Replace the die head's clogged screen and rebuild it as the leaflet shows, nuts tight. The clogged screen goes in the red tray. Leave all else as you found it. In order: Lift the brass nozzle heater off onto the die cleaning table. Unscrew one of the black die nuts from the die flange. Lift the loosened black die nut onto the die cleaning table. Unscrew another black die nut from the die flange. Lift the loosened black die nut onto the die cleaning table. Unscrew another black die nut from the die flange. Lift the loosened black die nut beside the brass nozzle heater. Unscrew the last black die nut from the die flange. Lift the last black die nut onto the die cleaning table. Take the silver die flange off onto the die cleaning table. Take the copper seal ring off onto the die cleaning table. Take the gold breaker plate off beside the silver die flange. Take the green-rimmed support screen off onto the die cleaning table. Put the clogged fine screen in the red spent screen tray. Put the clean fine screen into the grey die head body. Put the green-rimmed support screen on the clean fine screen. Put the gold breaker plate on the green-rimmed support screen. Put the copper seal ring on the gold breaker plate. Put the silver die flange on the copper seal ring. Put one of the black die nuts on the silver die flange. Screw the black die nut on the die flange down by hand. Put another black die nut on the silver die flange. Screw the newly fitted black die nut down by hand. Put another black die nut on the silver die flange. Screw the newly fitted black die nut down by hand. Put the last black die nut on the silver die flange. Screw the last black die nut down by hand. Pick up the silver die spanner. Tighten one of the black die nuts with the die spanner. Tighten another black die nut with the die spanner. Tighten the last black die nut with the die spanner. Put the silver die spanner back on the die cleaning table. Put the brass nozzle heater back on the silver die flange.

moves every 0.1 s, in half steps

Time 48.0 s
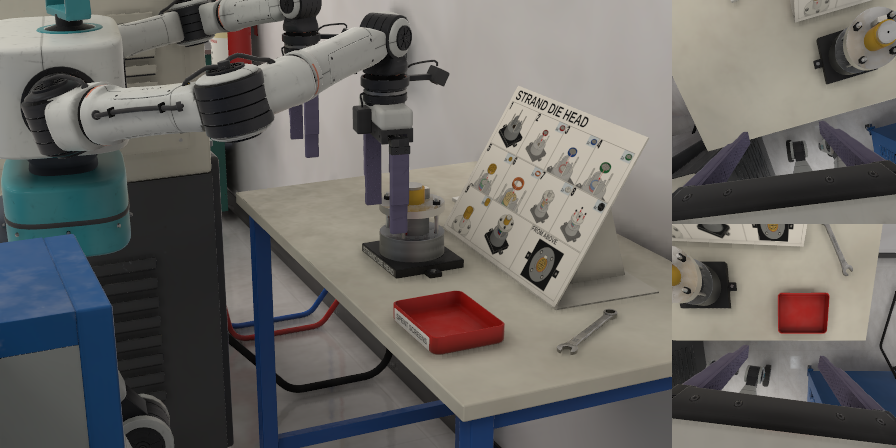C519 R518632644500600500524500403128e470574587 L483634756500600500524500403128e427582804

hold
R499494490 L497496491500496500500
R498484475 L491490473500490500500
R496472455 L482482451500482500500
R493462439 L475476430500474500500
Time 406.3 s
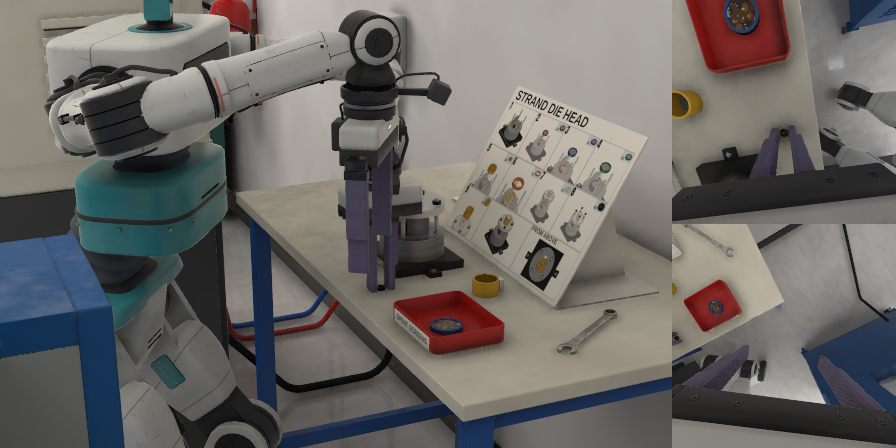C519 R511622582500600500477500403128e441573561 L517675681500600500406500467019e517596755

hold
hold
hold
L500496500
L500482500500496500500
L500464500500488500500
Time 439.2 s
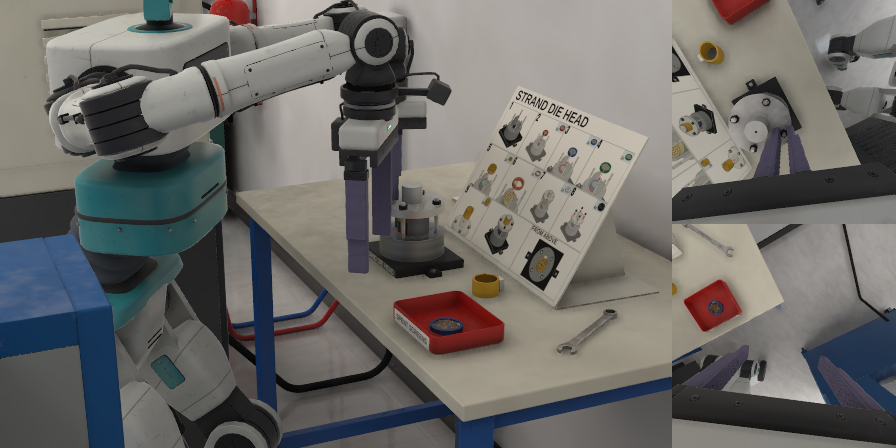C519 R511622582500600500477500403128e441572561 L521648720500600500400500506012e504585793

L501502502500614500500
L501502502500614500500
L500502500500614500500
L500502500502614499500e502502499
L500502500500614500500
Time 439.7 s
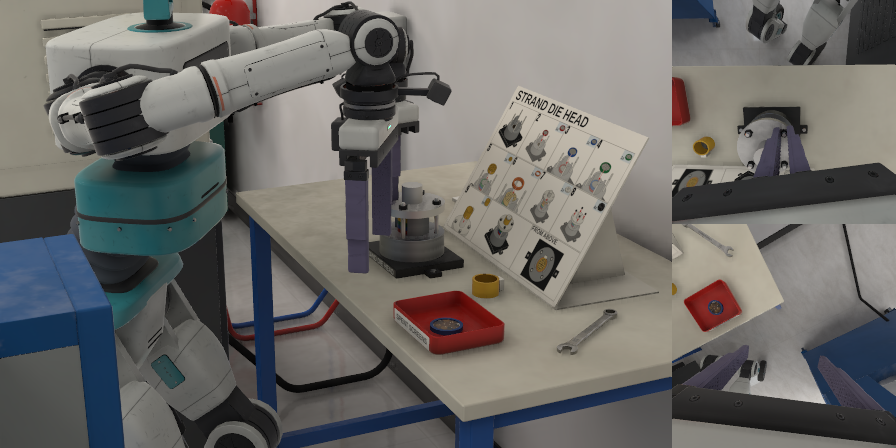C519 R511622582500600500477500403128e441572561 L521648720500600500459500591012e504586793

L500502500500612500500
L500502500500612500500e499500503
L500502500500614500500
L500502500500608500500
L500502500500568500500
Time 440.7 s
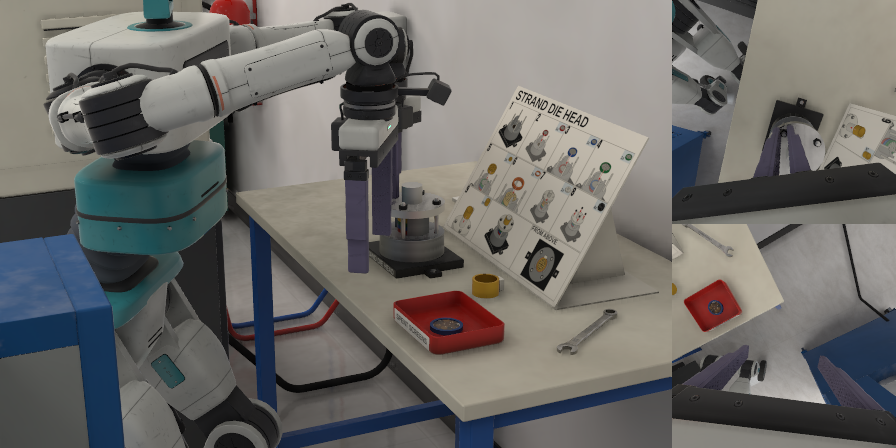C519 R511622582500600500477500403128e441572561 L521648720500600500568500574013e504586793

hold
hold
L500498500
L500484500
L500466500
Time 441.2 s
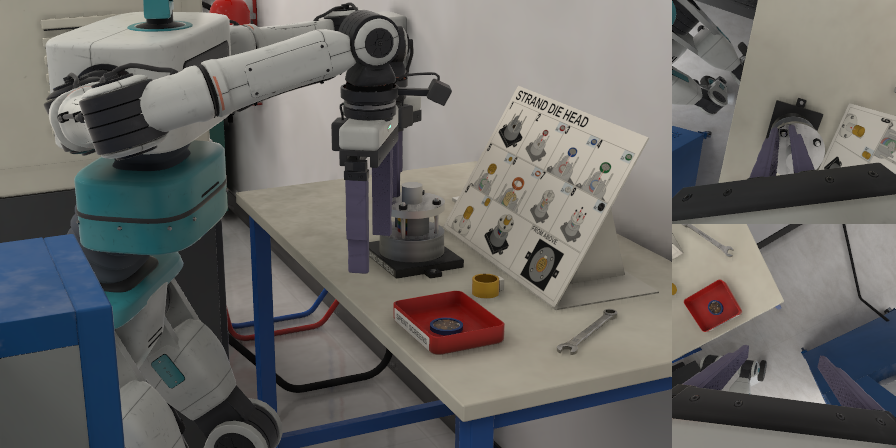C519 R511622582500600500477500403128e441572561 L521647720500600500568500574019e504586793

L500458500
L500460500
L500460500e499476498
L500464500
L500478500
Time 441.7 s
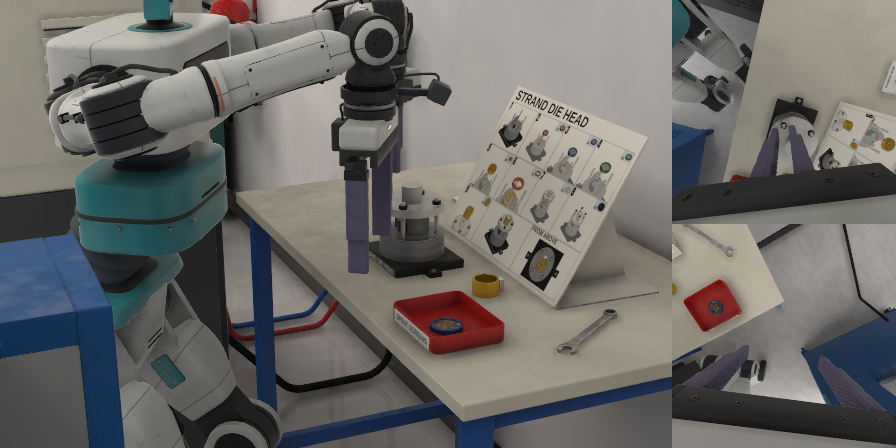C519 R511622582500600500477500403128e441572561 L521636720500600500568500574019e504581792

hold
hold
B501500499
B504500492
B509500478
R499502498 L501500497 B515499462
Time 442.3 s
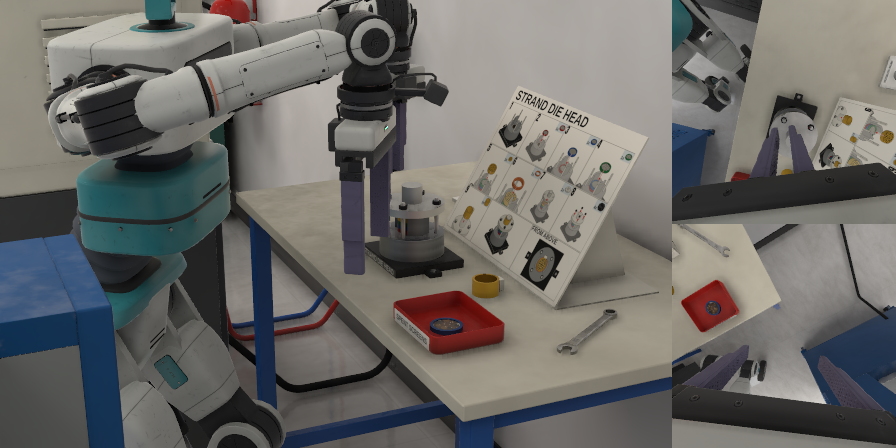C519 R510622579500600500474500403128e439572560 L523635716500600500570500572019e509580789

B520499449
R499502496 L501500497 B524499439
B526499433
B527498432
L499500498 B526498434
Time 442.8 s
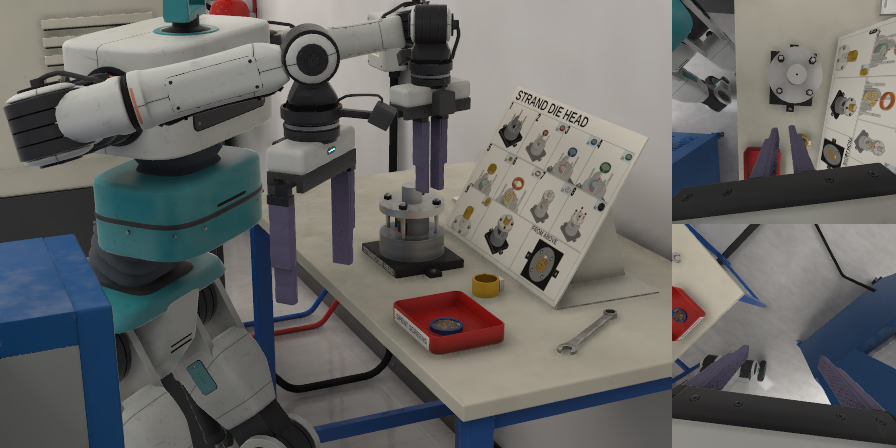C519 R493622555500600500453500412128e419572553 L538635685500600500584500554019e541580760

B524498439
B520499449
B515500462
R501498502 B509500476
L501500504
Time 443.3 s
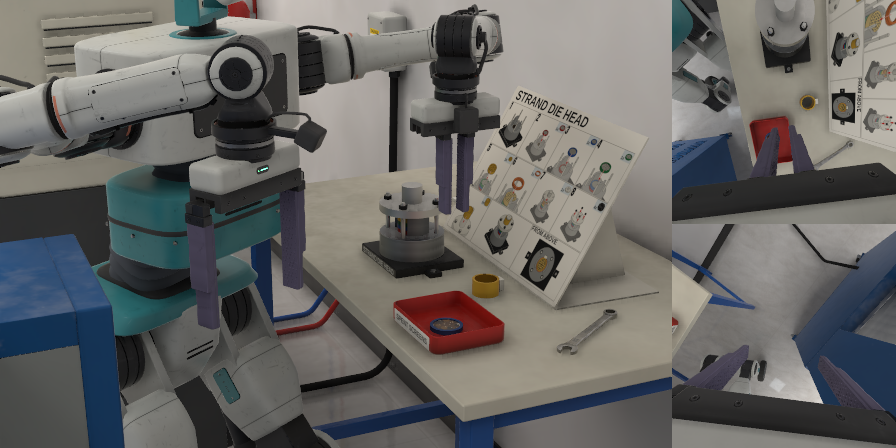C519 R477622540500600500438500422128e404572551 L545635660500600500593500538019e560580733

R503498501
hold
L500500500
hold
hold
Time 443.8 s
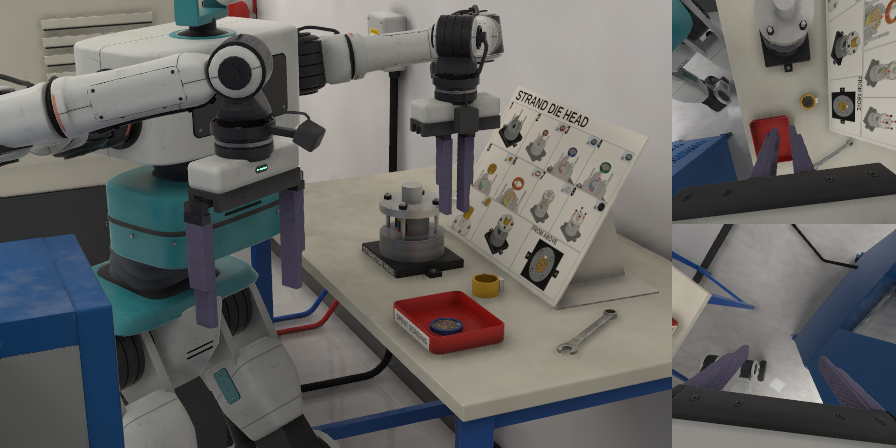C519 R477622540500600500438500422128e405572551 L545635661500600500593500538019e560580734

hold
L504488499500492500500
L509480497500476500500
L520492491500446500500
L530512488500418500500
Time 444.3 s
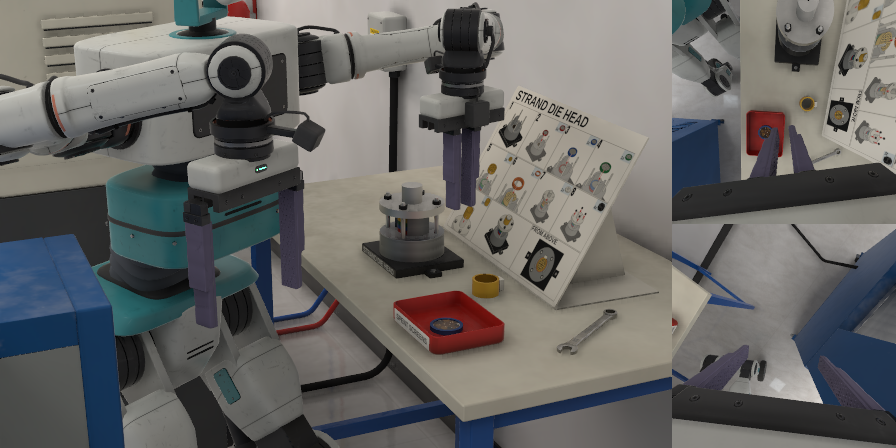C519 R477622540500600500438500422128e405572551 L548633659500600500577500564019e560579733

L537520486500402500500e501502491
L539520485500396500500e501498489
L539520483500396500500e501500491
L539520483499398498500e502504487
L539520485499396498500e502506487
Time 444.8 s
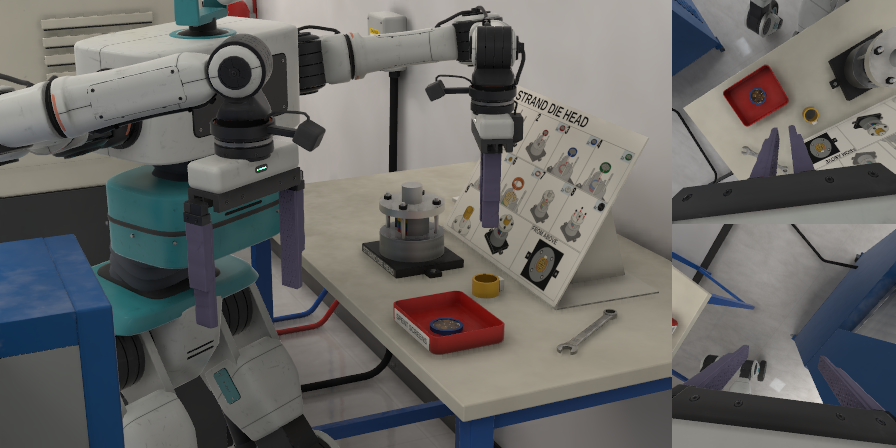C519 R477622540500600500438500422128e405572551 L559639655500600500490500599019e560580730

L539520485500396500500e502506487
L539522485500396500500e501502485
L539522483499396498500e501502485
L539520485499396498500e501502485
L539520485500398500500
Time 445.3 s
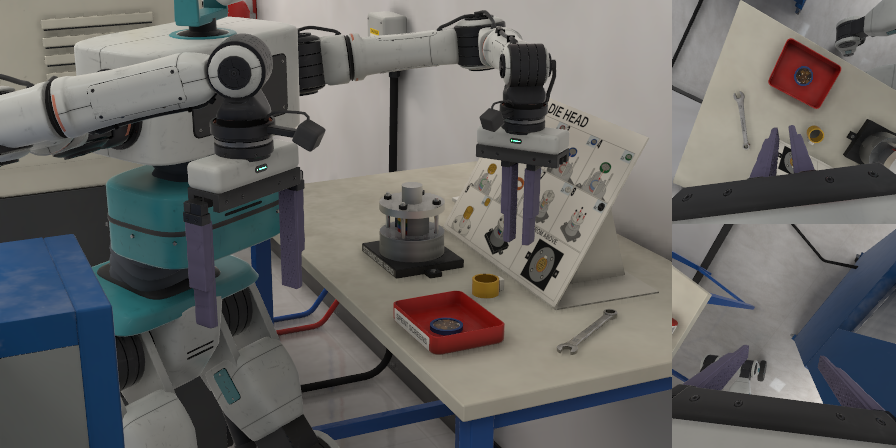C519 R477622540500600500438500422128e405572551 L570645651500600500411500545019e561581726

L539520483500398500500
L537522484500396500500
L537520486499396498500
L539520485499396498500e501502477
L539520483499396498500e499500477
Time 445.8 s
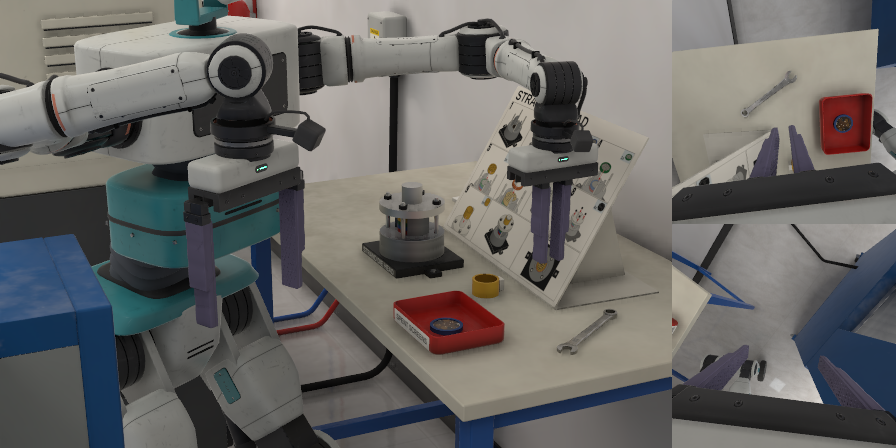C519 R477622540500600500438500422128e405572551 L580651646500600500414500449019e561584719

L539520483500396500500e498504475
L537520484500398500500
L537522486499398498500
L535524486499396498500
L535522484499396498500e496508474
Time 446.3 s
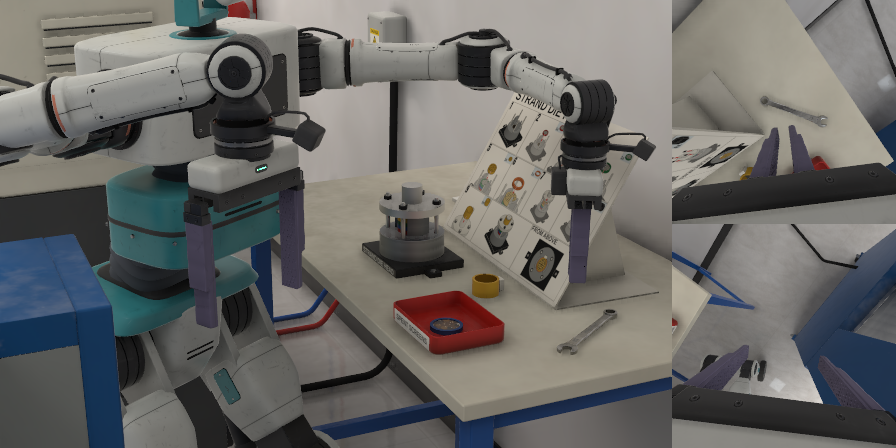C519 R477622540500600500438500422128e405572551 L590657642499600500496500400019e560586712

L534524487499396498500e498506467
L532526487500398500500e494512470
L526528489500402500500e496512474
L518528492499412498500
L509530497499444498500
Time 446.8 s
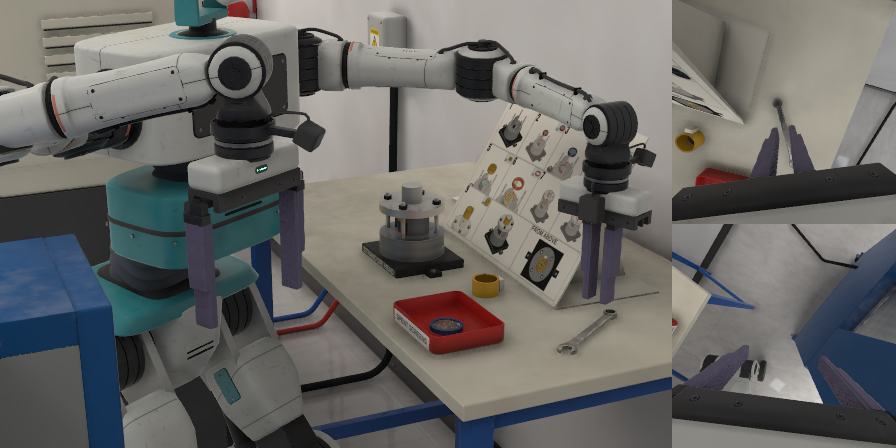C519 R477622540500600500438500422128e405572551 L597664639499600500575501434019e559589704

L504528499499478498500
L502516499
L500504500500500500500
hold
L500500500
hold
L500500500
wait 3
L498500501
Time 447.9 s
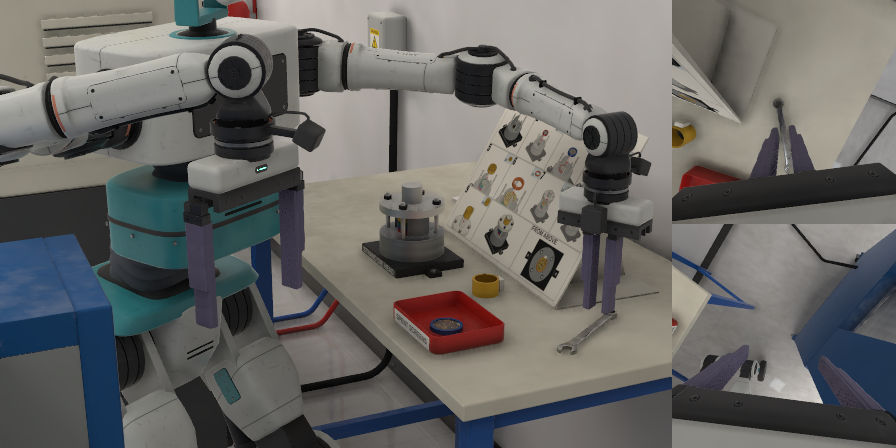C519 R477622540500600500438500422128e405572551 L597667639500600500579500438019e559591703

hold
hold
hold
L499518503500496500500
L497536503500494500500
L499538503500496500500
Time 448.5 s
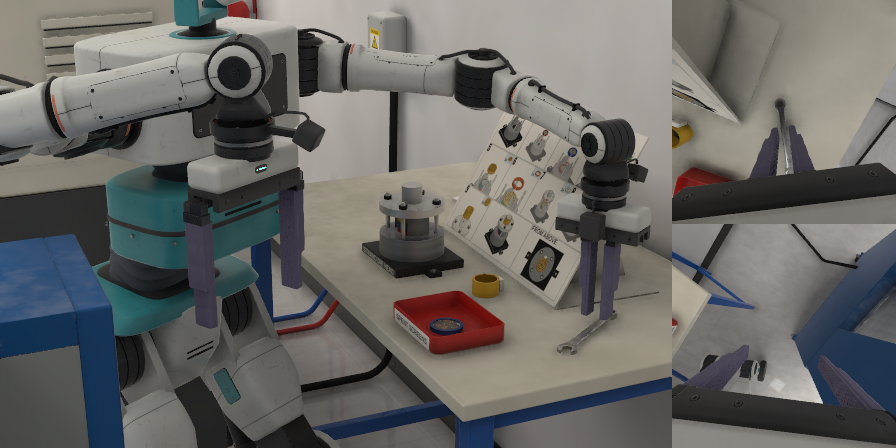C519 R477622540500600500438500422128e405572551 L597671640500600500580500440019e559593703

L498530501
L499516498
hold
L500500500
hold
L501500502500500500481
hold
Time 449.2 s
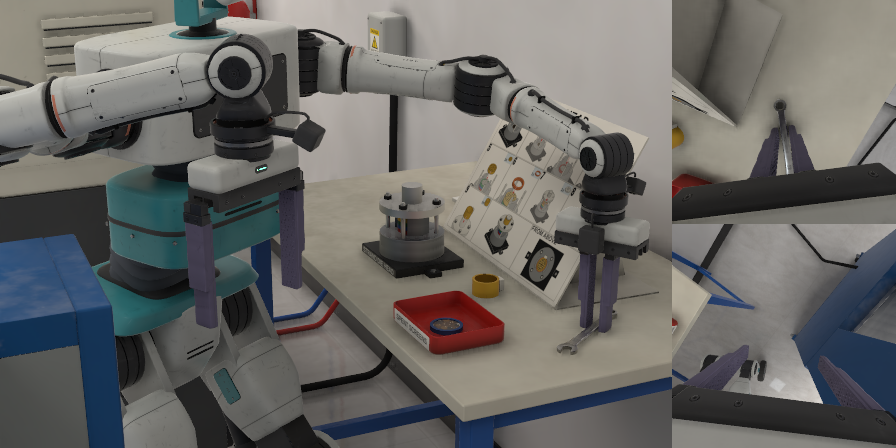C519 R477622540500600500438500422128e405572551 L597675640500600500580500440019e559595703

hold
hold
hold
hold
L500498500
L500482500500502500500
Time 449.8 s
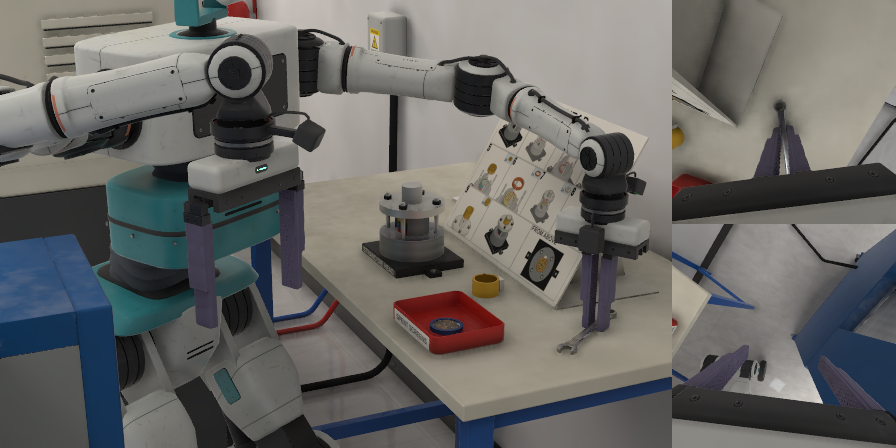C519 R477622540500600500438500422128e405572551 L597675640500600500580500440012e559595703

L499458498500506500500
L499430498500520500500
Re500500500 L500410500500536500500e503452508
L500396500500544500500e500448506
L498390501500548500500e498446501
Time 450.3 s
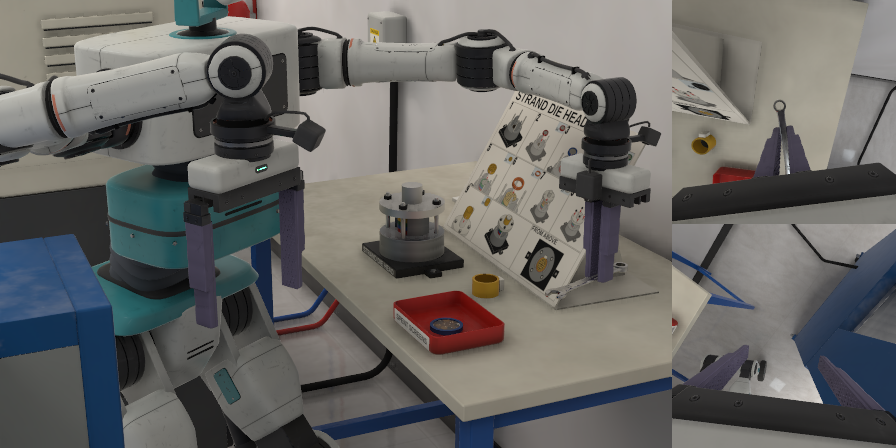C519 R477622540500600500438500422128e405572551 L597652640500600500560499420012e559585705

L487394498501550502500
L472406492501552502500
L444436483500554500500
L416466475502552499500
L400486470502550499500
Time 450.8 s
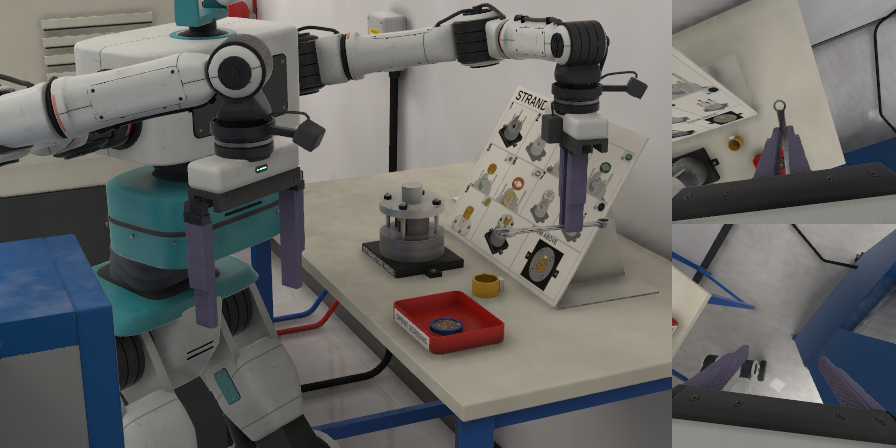C519 R477622540500600500438500422128e405572551 L582634635501600500513500401012e559576706

L393496468501550502500e498494494
L391500469499550503500e498494486
L388500467499548503500e496498480
L388502466501548502500e492498469
L390502467501548502500e489498461
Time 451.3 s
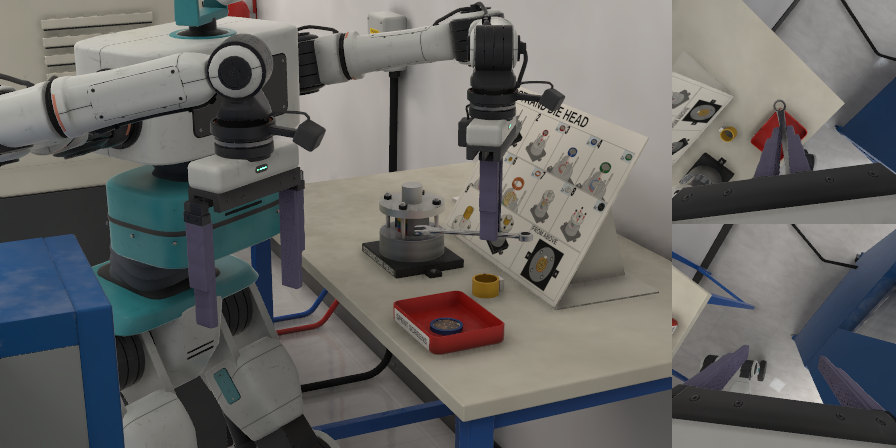C519 R477622540500600500438500422128e405572551 L551634626501600500466500406012e557575702

L395500469501548502500e486496458
L402500471501544502500e484494459
L425498478501532502500
L451498485499522503500
L477500493
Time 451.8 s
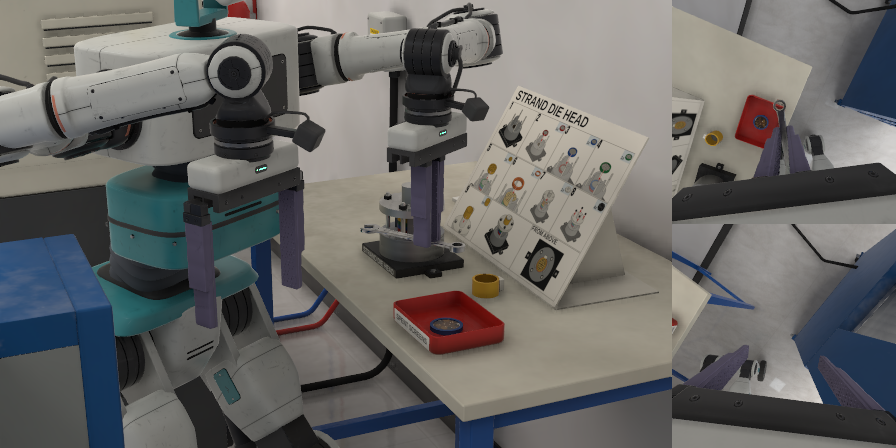C519 R477622540500600500438500422128e405572551 L531633620500600500438500421012e554574692

L493502498500502500500
hold
hold
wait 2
B500500503
B501500510
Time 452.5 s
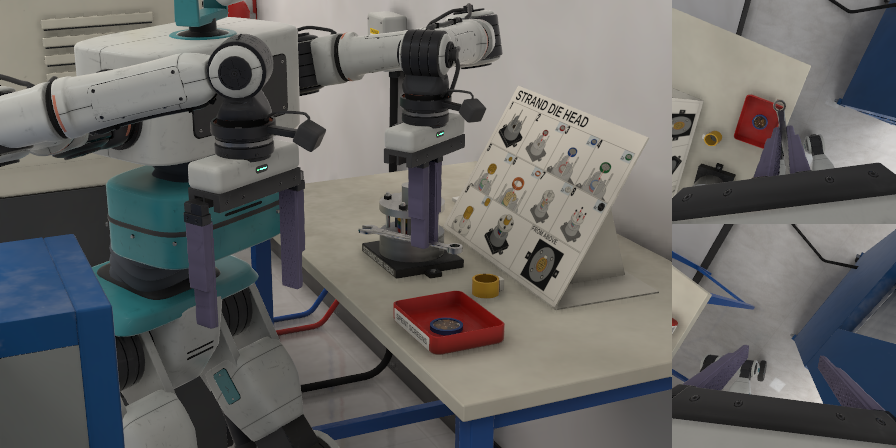C519 R477622540500600500438500421128e405572551 L531634621500600500438500421012e554574692

B503500521
R503500501 L503500501 B505500533
B506500544
R503500501 L501500502 B507500552
B508501560
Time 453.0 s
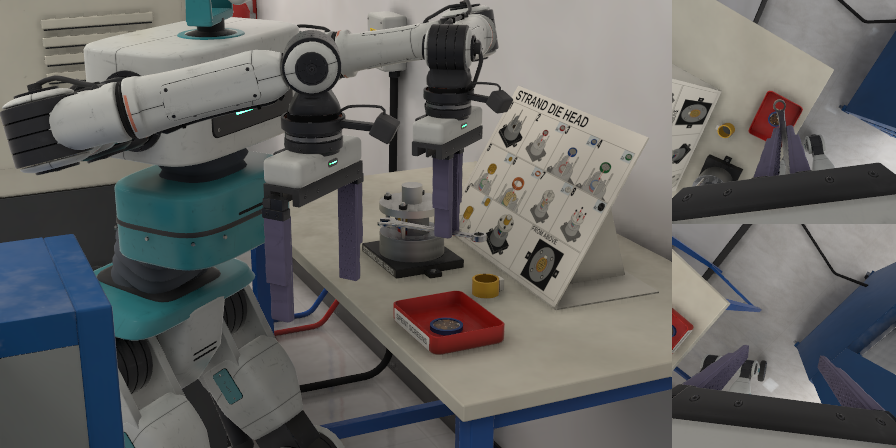C519 R499622546500600500450500414128e426572546 L541634633500600500450500414012e553574707

L501498502 B509501566
R503500501 B509501571
B509500575
B510500577
B510501576
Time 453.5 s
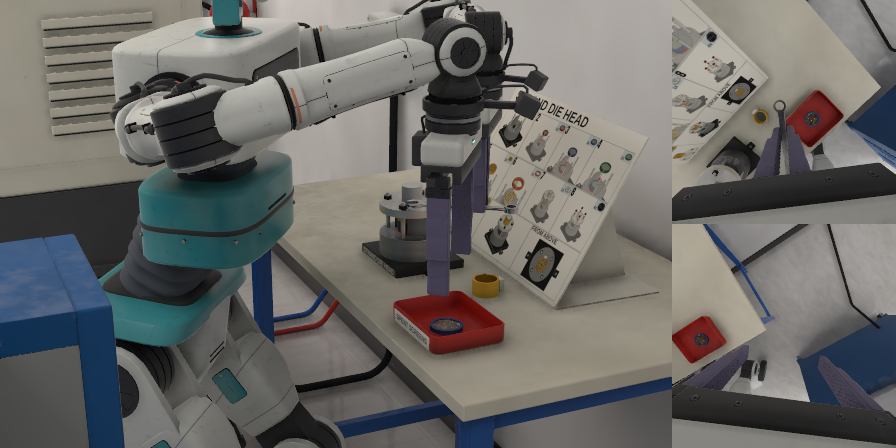C519 R539622566500600500475500403128e468572546 L555633661500600500476500403012e546574735

B510501574
B510501571
B509501566
B508500559
B506500551
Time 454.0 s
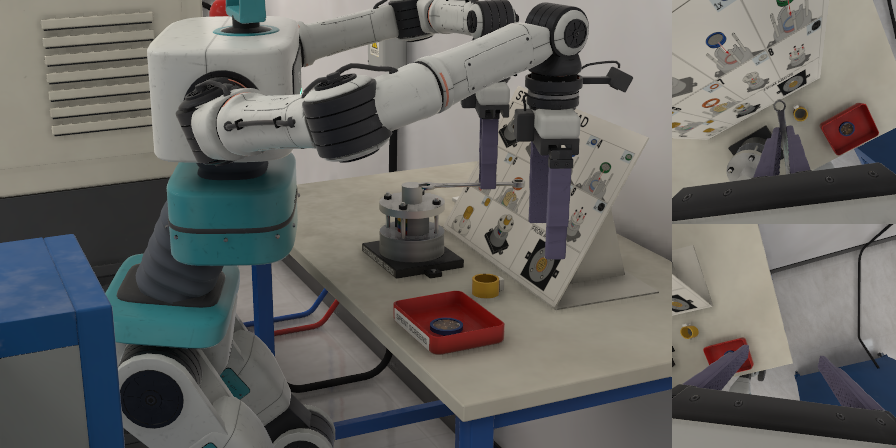C519 R570622594500600500502500400128e507572557 L561634690500600500502500400012e533574760

L499500498 B505500542
R499500498 B504500533
R499500498 B503500522
L499500498 B502500510
R497500497 B495500504
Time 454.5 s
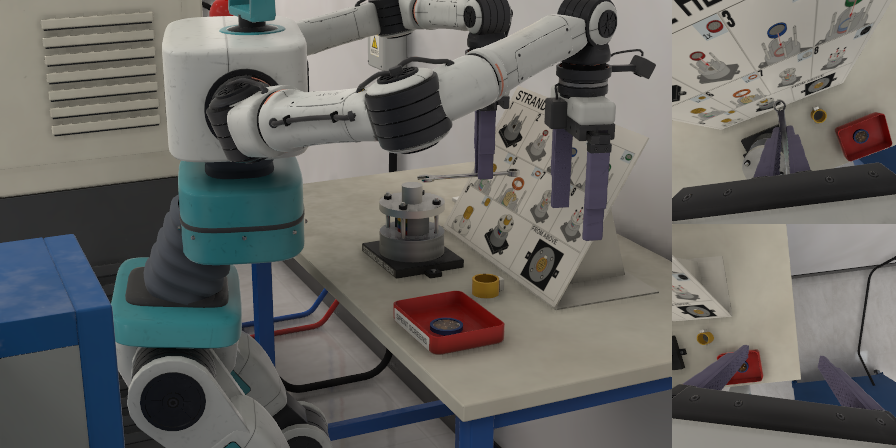C519 R581622608500600500513500401128e522572564 L561634703500600500513500401012e526574769

B481500506
B466500511
L496496499 B454500516
B448499519
B448499519
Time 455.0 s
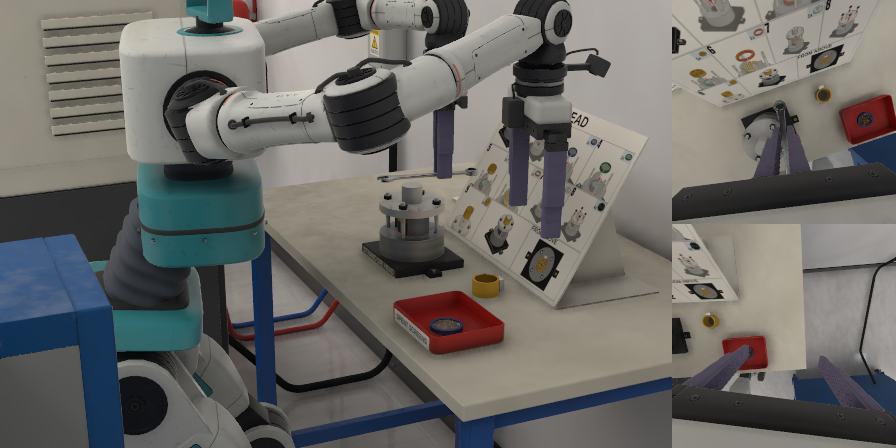C519 R564622611500600500517500401128e508572565 L540634705500600500517500402012e502574769

B454499516
B466499512
B481500507
hold
hold
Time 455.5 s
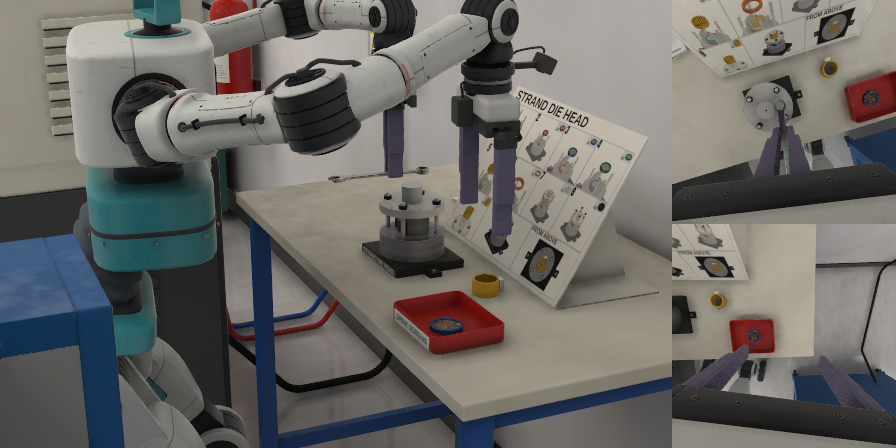C519 R551622613500600500521500402128e496572564 L523634706501600500521500402012e483574769

hold
hold
hold
hold
hold
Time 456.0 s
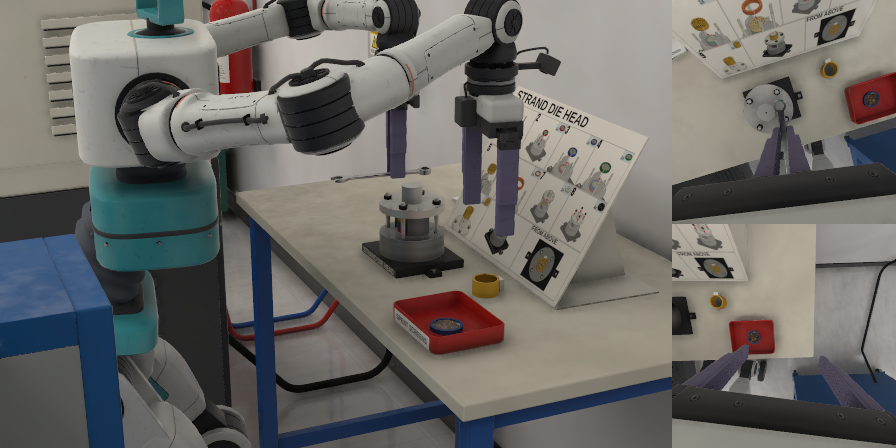C519 R552622613500600500521500402128e497572565 L524634706500600500521500402012e484574769

L504486499
L510476499500504500500
L530484494500512500500
L555500488500520500500
L581508484500526500500
